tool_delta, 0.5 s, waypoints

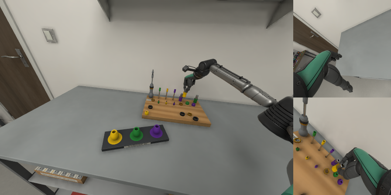R 290 289 612, 0 100 2, -7 -2 100, 4, tips 15 33 124, 16 61 126, 7 44 66, -9 41 58, -21 40 53. L -462 150 207, 0 100 0, 35 0 -94, 96, tips 15 12 123, 21 -106 124, 4 -106 125, -13 -107 122, -28 -104 102. Base. Head -20 23. Camera 437, 3 51 86, 100 -5 0

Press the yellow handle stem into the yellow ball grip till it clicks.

R608434484501501472496t502511497i502489497m500501497r499502498l500501499 L500500500 B500500500
